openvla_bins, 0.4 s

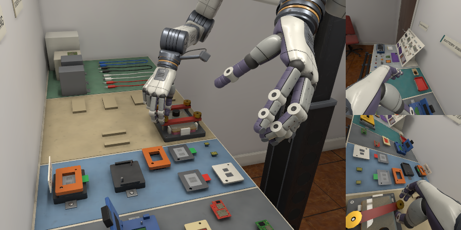R -28 3 909, -2 89 45, -40 41 -82, 35, tips 15 22 124, 24 72 125, 6 72 125, -10 40 65, -21 40 60. L 92 -18 420, -71 67 19, -32 -55 77, 96, tips 15 12 123, 21 -106 124, 4 -106 125, -13 -107 122, -28 -104 102. Base. Camera 480, 3 -89 -46

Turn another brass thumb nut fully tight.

126 111 135 131 74 100 92 128 128 128 128 128 128 128 128 128 128 128 128 128 128 128 128 128 128 128 128 128 255 128 128 128 128 128 128 128 128 128 128 128 128 128 128 128 128 128 128
